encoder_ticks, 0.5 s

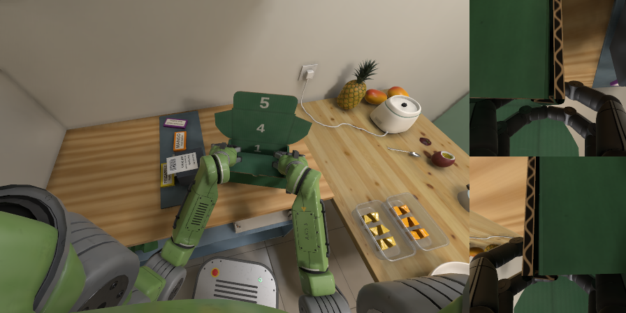R joints -14 -28 38 110 144 87 77, 529 -133 98, 74 0 -67, -1 100 0, 4, tips 19 -11 132, 18 9 130, -18 10 132, -18 2 121. L joints -21 -18 26 115 137 93 80, 531 99 102, 74 0 -67, 0 100 0, 5, tips 19 8 130, 18 -13 129, -18 -5 131, -18 6 131. Torso joints 667. Base. Head 8 56. Camera 102 10 702, 56 8 -83, 14 -99 0
1892,1729,2482,3297,3691,3034,2923,4,19,-11,132,18,9,130,-18,10,132,-18,2,121,1813,1841,2345,3362,3602,3103,2959,5,19,8,130,18,-13,129,-18,-5,131,-18,6,131,667,0,0,2048,2139,2683

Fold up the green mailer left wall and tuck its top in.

1893,1731,2483,3299,3690,3039,2921,0,19,-2,127,18,-2,123,-18,-1,124,-18,0,126,1813,1842,2348,3363,3599,3110,2954,0,19,6,129,19,-9,128,-18,1,128,-18,0,128,628,0,0,2048,2138,2683
